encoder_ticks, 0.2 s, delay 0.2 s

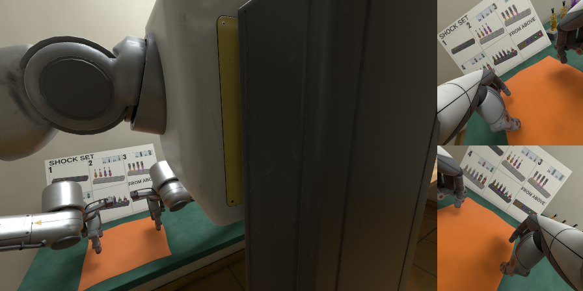R joints 39 5 -85 106 1 -99 97, 420 159 57, -2 8 -100, 100 4 -1, 32, tips 13 17 134, 16 84 135, 7 47 80, -11 44 71. L joints 6 76 -60 132 -2 -52 90, 414 331 57, -1 -9 -100, -100 -3 1, 38, tips 12 -14 134, 16 -89 135, 7 -47 81, -11 -44 71. Torso joints 793. Base. Camera -235 215 482, 87 -43 -25, -46 -89 -6
2494,2105,1083,3250,2060,921,3155,32,13,17,134,16,84,135,7,47,80,-11,44,71,2114,2917,1366,3553,2022,1455,3077,38,12,-14,134,16,-89,135,7,-47,81,-11,-44,71,793,0,0,2048

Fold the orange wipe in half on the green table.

2493,2107,1083,3252,2060,922,3155,32,14,17,134,16,84,135,7,47,80,-11,44,71,2115,2916,1365,3554,2023,1451,3076,38,12,-13,134,16,-89,135,7,-47,81,-11,-44,72,793,0,20,2048
